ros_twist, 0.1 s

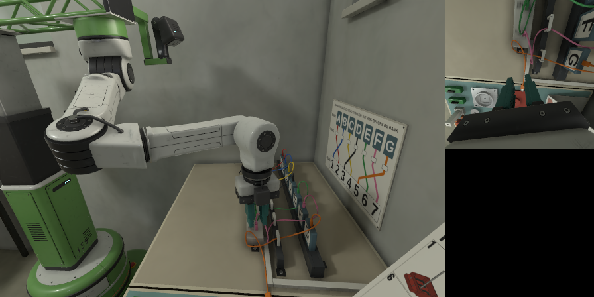R 779 -253 153, 0 2 -100, 97 26 0, 23. Base. Camera 751 -680 514, -10 93 -36, 99 9 -6

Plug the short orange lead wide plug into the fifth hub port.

twist: {linear: {x: 0.024, y: -0.150, z: -0.122}, angular: {x: 0.00, y: -0.03, z: -0.40}}
gripper: {position: 0.023}
cmd_vel: {linear: {x: 0.000, y: 0.000}, angular: {z: 0.00}}
